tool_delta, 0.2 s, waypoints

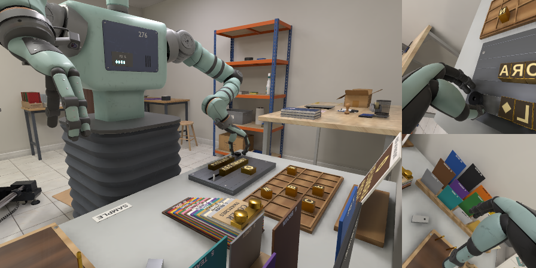R -181 54 297, 0 100 0, 76 0 -65, 81, tips 13 -10 103, 18 89 104, 3 90 105. L 144 264 846, 0 100 -1, -98 0 -17, 31, tips 13 -17 105, 20 -61 106, 6 -61 105. Base. Camera 303, 0 22 98, 100 0 0

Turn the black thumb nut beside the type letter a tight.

R501499500500500500500t500500500i500500500m500500500 L500502500500500491501t500500500i500500500 B501500500
